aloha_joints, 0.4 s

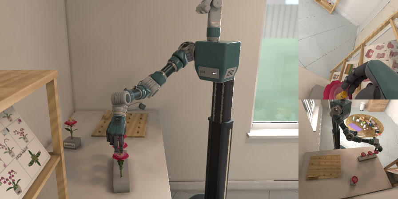R joints 55 9 -40 52 47 -60 -17, 719 -8 190, 0 0 -100, 78 63 0, 21, tips 15 29 125, 24 65 126, 6 65 125, -10 42 64, -21 39 59. Torso joints 848. Base. Camera 1376 856 727, -67 -69 -28, -72 69 0
[0.967, 0.155, -0.703, 0.909, 0.824, -1.050, -0.298, 0.21, 0.015, 0.029, 0.125, 0.024, 0.065, 0.126, 0.006, 0.065, 0.125, -0.010, 0.042, 0.064, -0.021, 0.039, 0.059, 0.848, 0.000, 0.000, 0.000]

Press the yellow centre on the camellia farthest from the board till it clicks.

[0.947, 0.201, -0.692, 0.985, 0.833, -1.086, -0.286, 0.21, 0.015, 0.029, 0.125, 0.024, 0.064, 0.126, 0.006, 0.065, 0.125, -0.010, 0.041, 0.065, -0.021, 0.039, 0.059, 0.848, 0.000, 0.000, 0.000]
